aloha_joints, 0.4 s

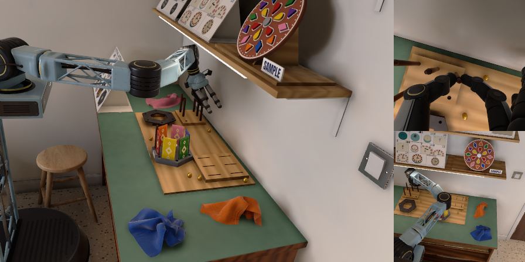R joints 26 91 91 86 71 -80 -44, 897 201 128, 37 1 -93, 26 -96 9, 6, tips 0 -17 175, 30 119 162, 0 12 177, -30 119 161. Torso joints 566. Base. Camera 356 -1284 748, 30 84 -45, 95 -28 12
[0.453, 1.582, 1.583, 1.501, 1.235, -1.388, -0.771, 0.04, 0.000, -0.017, 0.175, 0.030, 0.119, 0.162, 0.000, 0.012, 0.177, -0.030, 0.119, 0.161, 0.566, 0.000, 0.000, 0.000]

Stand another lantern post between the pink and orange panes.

[0.507, 1.538, 1.606, 1.577, 1.273, -1.419, -0.748, 0.00, 0.000, -0.002, 0.169, 0.030, 0.106, 0.170, 0.000, -0.012, 0.165, -0.030, 0.106, 0.170, 0.554, 0.000, 0.000, 0.000]
